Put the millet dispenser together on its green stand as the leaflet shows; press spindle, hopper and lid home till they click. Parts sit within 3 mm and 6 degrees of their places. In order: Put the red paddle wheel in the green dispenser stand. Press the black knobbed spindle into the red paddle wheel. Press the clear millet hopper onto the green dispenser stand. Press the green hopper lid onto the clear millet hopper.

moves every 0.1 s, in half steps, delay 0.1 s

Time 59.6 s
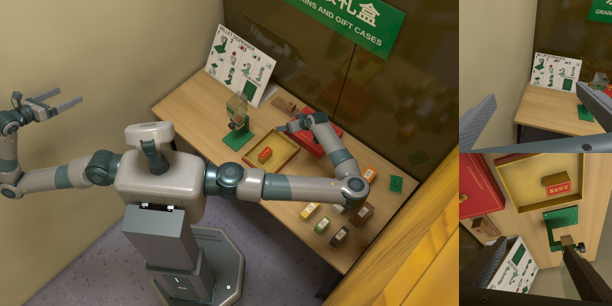C560 R555891508467582546409485462091e598826394 L333808497554537575584477451128e270860424

R636544485484568491500
R637542488488568492495
R637542488492570493500
R637544488498570493495
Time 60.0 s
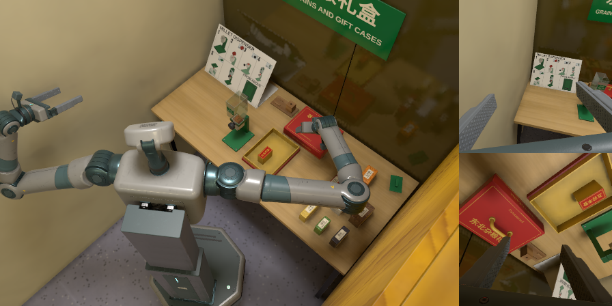C560 R579899505488588546401486501080e597826391 L333808497554537575584477451128e270860424

R637542491501570493500
R635544490504570493497
R635542490505568494500
R634544488507566492500
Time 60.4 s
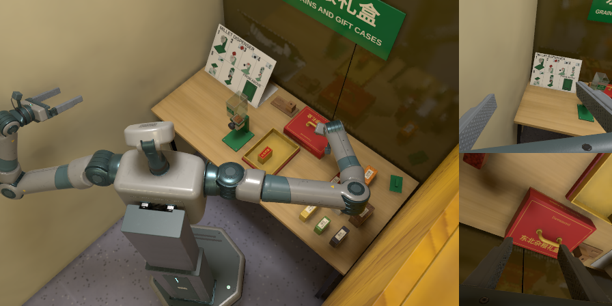C560 R603906504510588545409489541072e597826391 L333808497554537575584477451128e270860424

R632544484507562492500
R631546483507560492500
R630546477507558492500
R628546473505558491500
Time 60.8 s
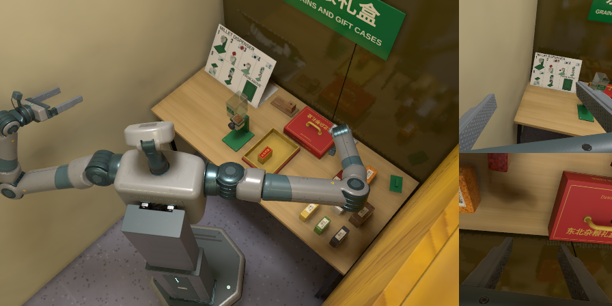C560 R626915501530586541431490571072e598827394 L333808497554537575584477451128e270860424

R625546468503556490500
R625546462503556490500
R621546454501554490500
R619546447499556492500
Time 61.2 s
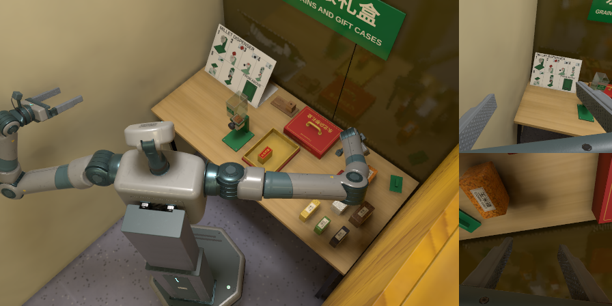C560 R648923496546584530458491590072e598830402 L333808497554537575584477451128e270860424

R614548437496556489500e499522565
R608550429495556490500
R596550422492556491500
R583548416492556493500
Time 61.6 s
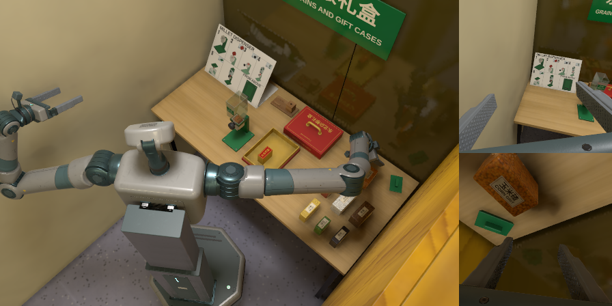C560 R668932486557581511489494599072e598834412 L334808497554537575584477451128e270861424

R559544422491548495500
R538536435493538496500
R522526450494526498500
R511518462496518499500
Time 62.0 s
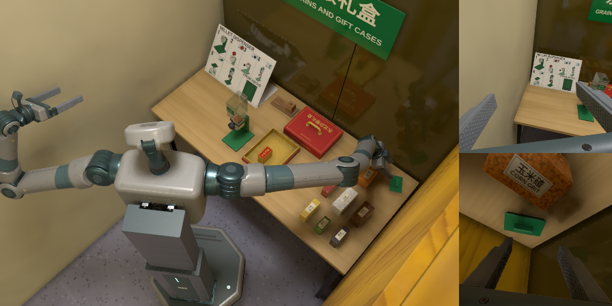C560 R680940473560579490518498598072e597840422 L334808497554537575584477451128e270860424

R507510477498512499500
hold
R498500496500502500500
hold
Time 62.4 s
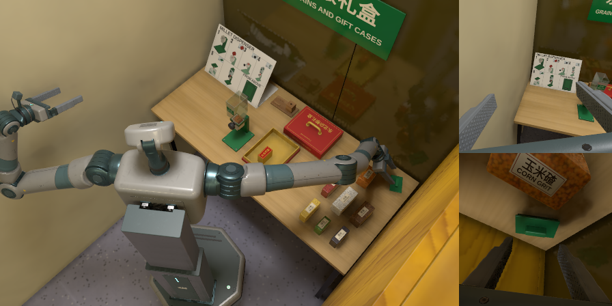C560 R682942468559579484527500596072e596842425 L334808497554537575584477451128e270860424

hold
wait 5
R508512497
R519526493
R533544489
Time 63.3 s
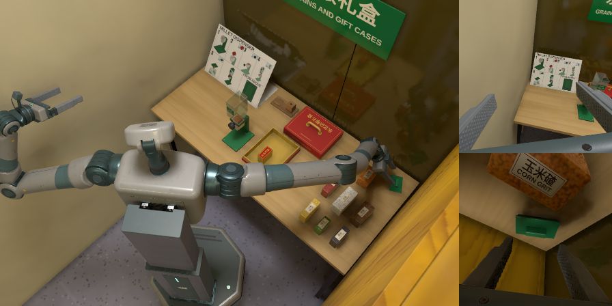C560 R682943468559579483527500596072e596842425 L334808497554537575584477451128e270860424

R540550487
R539550489
R536544489
R529534491
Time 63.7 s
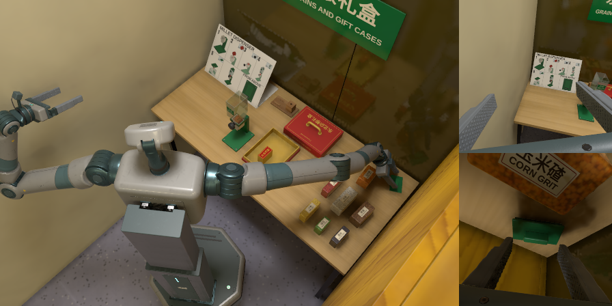C560 R688951466559579483527500596072e592852433 L334808497554537575584477451128e270860424

R521526491
hold
R502506494
hold
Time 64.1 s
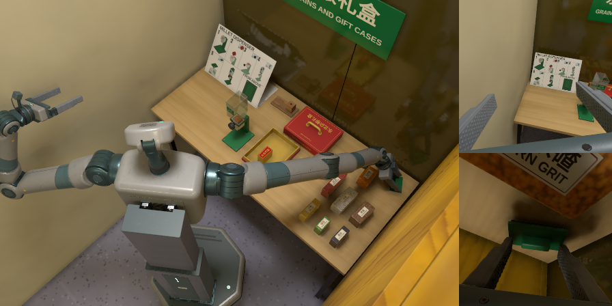C560 R693957465559579484527500596072e585865441 L334808497554537575584477451128e270860424

R498498499500500500482
hold
hold
hold
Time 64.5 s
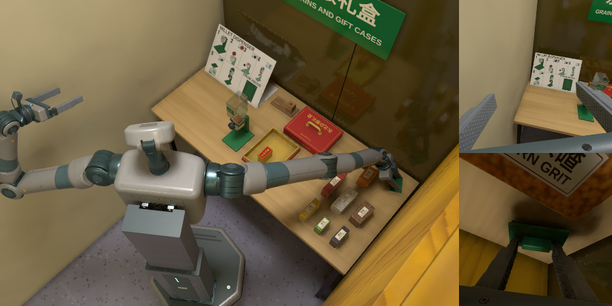C560 R693957465559579484527500596054e585866442 L334808497554537575584477451128e270860424

hold
R498498496500500500479
hold
hold
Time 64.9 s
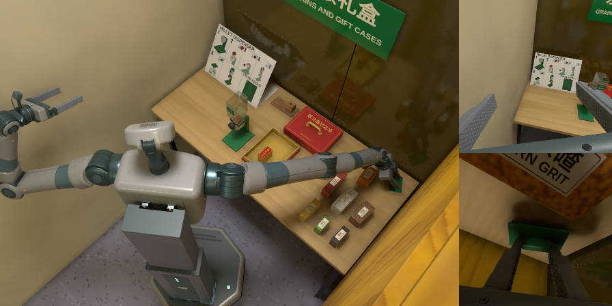C560 R693957465559579483527500596043e584866443 L333808497554537575584477451128e270860424

R498498499
hold
hold
hold
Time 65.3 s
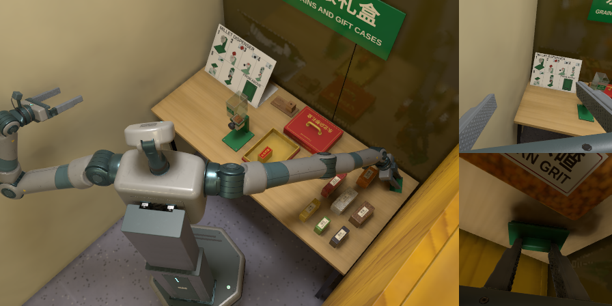C560 R693957465559579484527500596042e584867443 L333808497554537575584477451128e270860424

R498490499
R498482499
R500476497
R497474497
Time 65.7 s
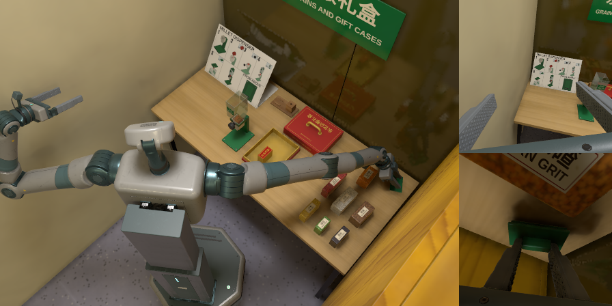C560 R693956465559579483527500596042e585865442 L334808497554537575584477451128e270860424

R496474499
R496468499
R492460501e524444476
R486448501
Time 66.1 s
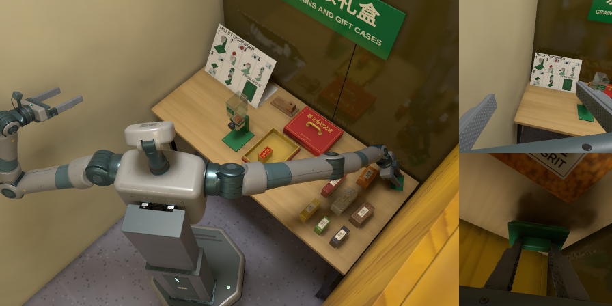C560 R693951465559579483527500596042e589858437 L334808497554537575584477451128e270861424

R475432505
R465416507
R454404513
R446398517
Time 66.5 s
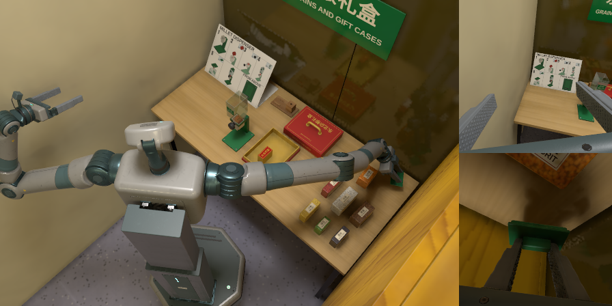C560 R688940466559579483527500596042e595844429 L334808497554537575584477451128e270861424

R438388520
R432380524
R427370524
R425366525
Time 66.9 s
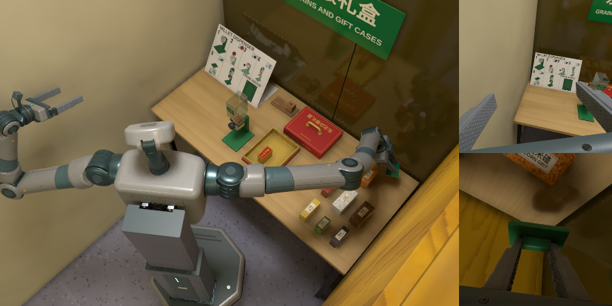C560 R678921470559579484527500596042e598833416 L334808497554537575584477451128e270860424

R423364526500498500500
R421364527500494500500
R421366530498480499500
R418368535498466499500
